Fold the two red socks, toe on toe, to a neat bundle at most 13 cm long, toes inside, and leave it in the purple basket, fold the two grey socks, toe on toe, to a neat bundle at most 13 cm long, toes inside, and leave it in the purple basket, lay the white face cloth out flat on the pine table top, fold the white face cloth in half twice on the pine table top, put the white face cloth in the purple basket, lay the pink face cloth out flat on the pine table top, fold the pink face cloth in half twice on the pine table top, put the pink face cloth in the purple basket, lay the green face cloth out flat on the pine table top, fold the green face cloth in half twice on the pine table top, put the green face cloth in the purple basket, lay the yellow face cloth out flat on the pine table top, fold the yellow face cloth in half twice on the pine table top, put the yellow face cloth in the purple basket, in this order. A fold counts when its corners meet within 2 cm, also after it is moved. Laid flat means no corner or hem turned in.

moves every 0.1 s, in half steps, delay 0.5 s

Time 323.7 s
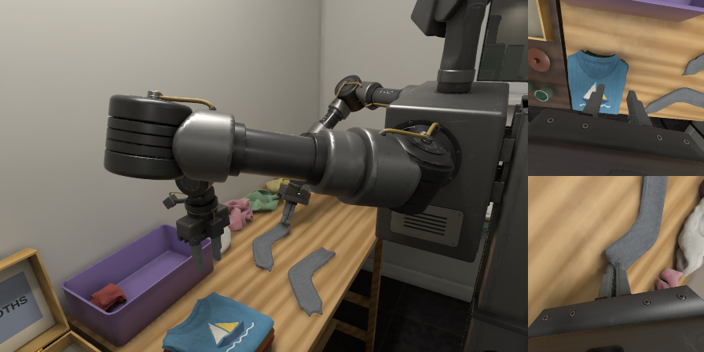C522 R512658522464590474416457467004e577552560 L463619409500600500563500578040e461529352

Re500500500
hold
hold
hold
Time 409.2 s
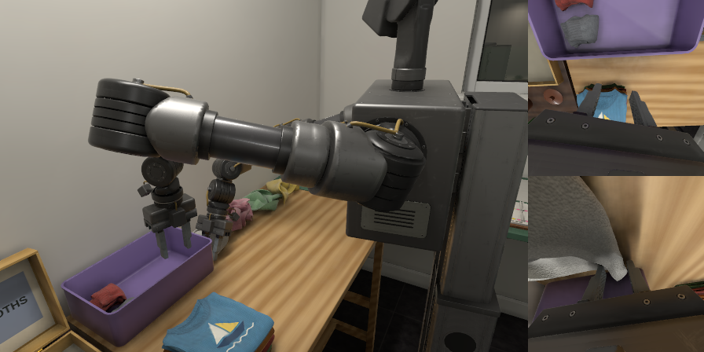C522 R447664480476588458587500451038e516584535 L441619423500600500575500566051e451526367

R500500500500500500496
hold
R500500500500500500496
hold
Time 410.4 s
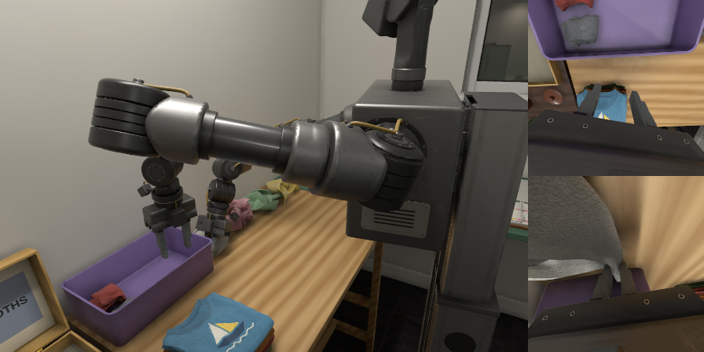C522 R447664480476588458587500451015e516584535 L441619423500600500575500566051e451526367

hold
hold
hold
R508490502500500498500
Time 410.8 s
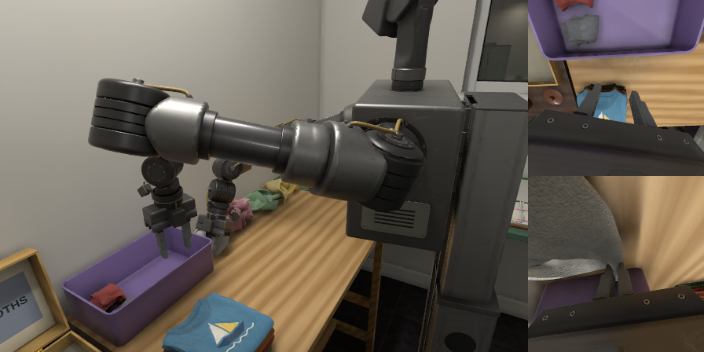C522 R447664480476588458587500451008e516584535 L441619423500600500575500566051e451526367

R514478503502500498500e501480518
R520464505504500498500
R526458505506500498500
R528452505504500496500
R528454505504500496500
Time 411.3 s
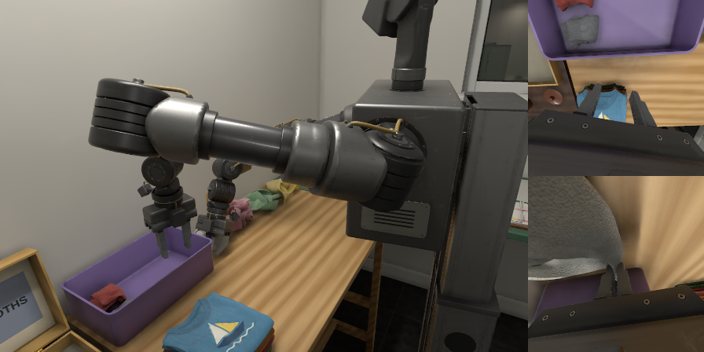C522 R447664480476588458587500451006e516584535 L441619423500600500575500566051e451526367

R522458503504500496500
R518468503504500498500
R510480502
hold
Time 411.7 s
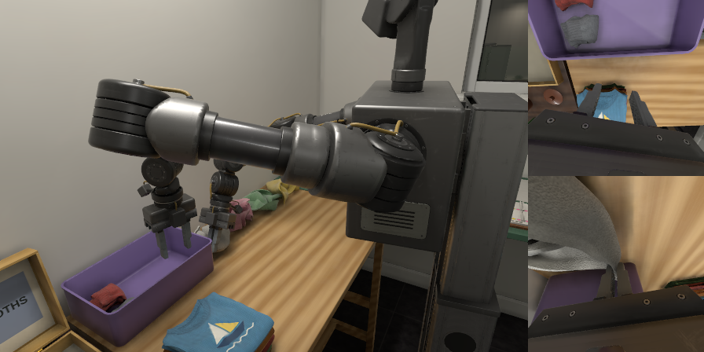C522 R451657481477589461587500451006e516579540 L441619423500600500575500566051e451527367

hold
hold
hold
hold
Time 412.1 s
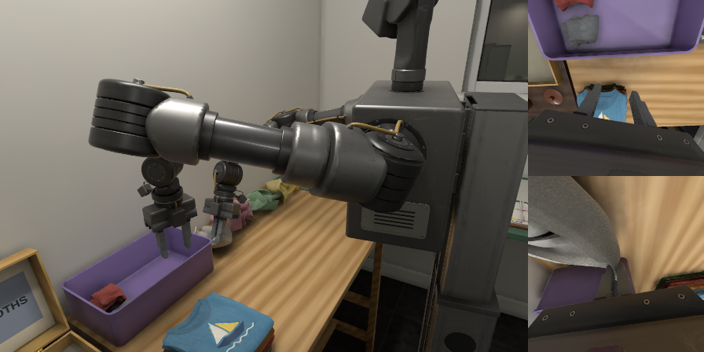C522 R455650481479590463587500451006e517575543 L441619423500600500575500566051e451527367

hold
R504492502 L500498500502486496503
R508482504502502498500 L502496498504472494504
R510474506 L502496496506462492500
R512470508502500498500 L502496496506462492503
R514466511 L500496496506462492500
R516462511502500500500 L502494496506462492503
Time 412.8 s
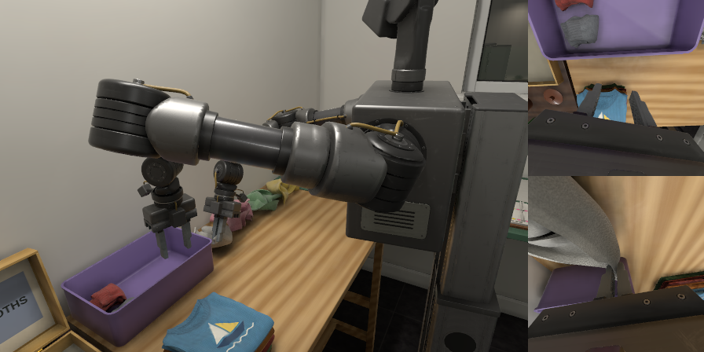C522 R455649482479591463587500451006e517574544 L441619423500600500575500566051e451527367

R516458511502500500500 L502492496506462490500
R518454511 L502492494506462490500
R518454511502500498500 L500492494506462492500
R518454511 L500492494506462492505
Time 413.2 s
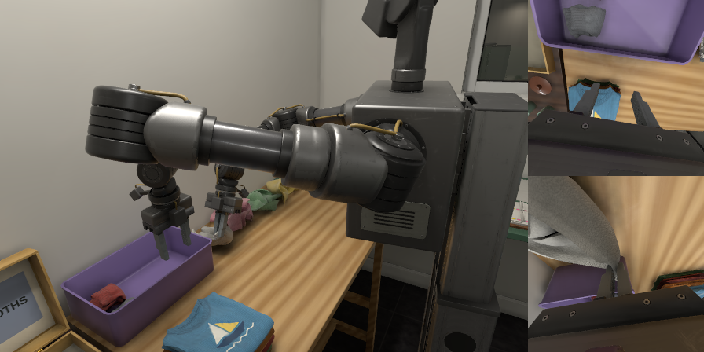C522 R457645483480591464587500450006e518572546 L442619423504600504559494581057e451528364

R518452513502500498500 L500492494506462492500
R520450513 L500492494506462492500
R518450513502500498500e507458516 L500492494506462492500e505504472
R518450511e507450514 L498490494506462492505e507500472
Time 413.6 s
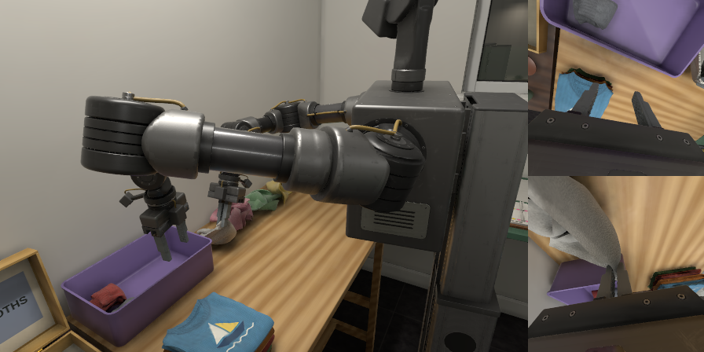C522 R460637485480591465587500450006e519567549 L442617422508599510535488593060e451530358

R518452511e507452514 L498492494506462492500
R518452509502500500500e510450512 L500492494506464490500e505504482
R516450509502498498500e510444510 L502492494507468486500e505514472
R516448507e510450510 L502492492507470482500
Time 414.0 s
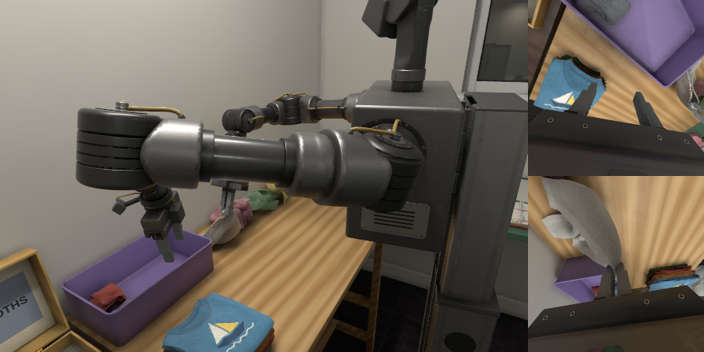C522 R464628487481592466587500451006e521561552 L442616421510598516509483598065e451533352

R516442505500498500500e512448506 L504494490509472480500
R516438505500498500500e516440509 L504490492509474480500
R518438505e518440509 L504492490509474480500
R518436507500498500500e518448507 L504490492507472478500
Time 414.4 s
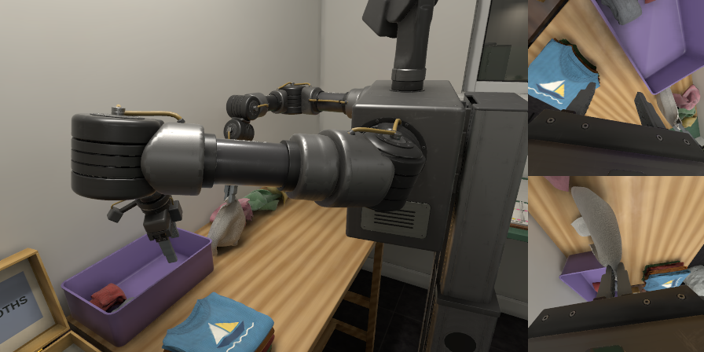C522 R467618489481593467587500450006e523552555 L441614419511597523483479596070e452533346

R518436507500496500500e516452503 L504492490507472478500
R516434505e520448505 L502492490509474478500
R516434503e522438501 L502490490509474480500
R516434503500498500500e524440501 L504490490509474480500
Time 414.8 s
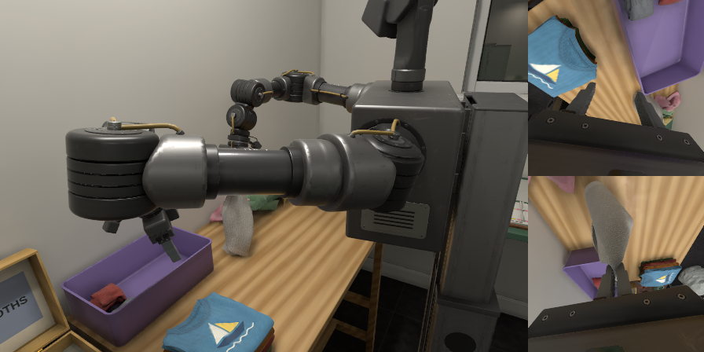C522 R470607490482593467587500452006e525541557 L442613418517594531462478590070e454536340

R518438505 L504490490509472480500
R518440505500496500500 L504492492509472478500
R514442505e520456497 L502490494509472478500
R512446502e524448495 L502492494509474478500
